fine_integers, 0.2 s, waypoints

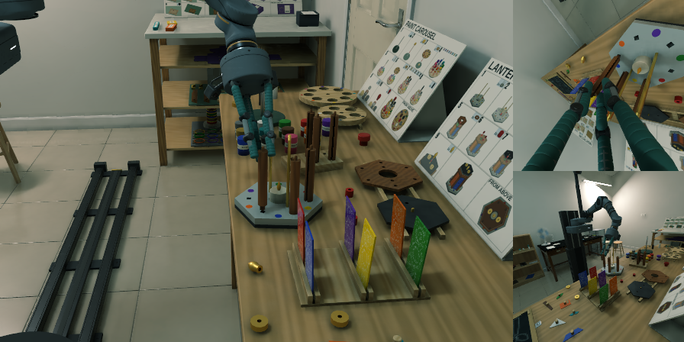R 664 -138 969, 11 -66 -75, -12 74 -66, 23. Base. Camera 564 -1033 1360, 9 90 -43, 100 -10 0
66356,-13821,96867,-2386,28736,-10935,2269,0,0,0

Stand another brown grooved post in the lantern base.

66431,-13921,95562,-2517,28624,-10876,1735,14,-4,4
